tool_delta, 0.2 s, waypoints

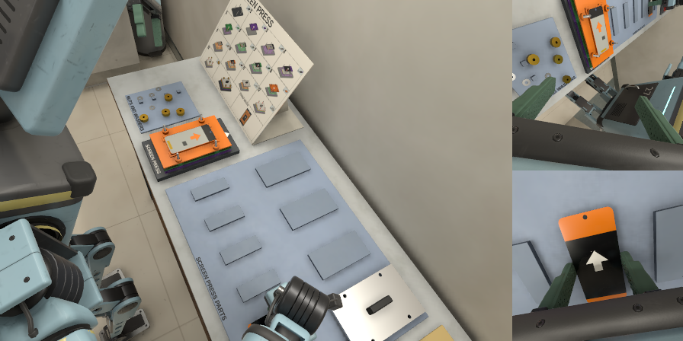R 135 765 107, 0 100 0, 47 0 -88, 62. L -226 561 777, 16 66 -73, -13 -72 -68, 110. Base. Camera 1631, 9 83 55, 99 -10 0

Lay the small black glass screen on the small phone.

R500498496500500500499 L500500500 B500500500
